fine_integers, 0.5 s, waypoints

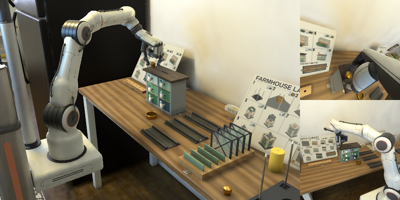R 662 222 229, 1 1 -100, 73 -68 0, 21, tips 21 37 177, 22 96 178, 9 63 102, -14 56 91, -31 56 83. Base. Camera -218 -1162 694, 48 78 -39, 85 -53 -2
66227,22247,22940,-28795,-12537,-202,2127,2113,3688,17650,2203,9630,17834,866,6260,10227,-1364,5610,9129,-3050,5568,8350,0,0,0

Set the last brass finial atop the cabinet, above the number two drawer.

65737,20748,26102,-28795,-12538,-205,2419,2113,3488,17650,2103,9830,17834,913,6144,10561,-1360,5622,9338,-2970,5544,8472,-12,-14,-3
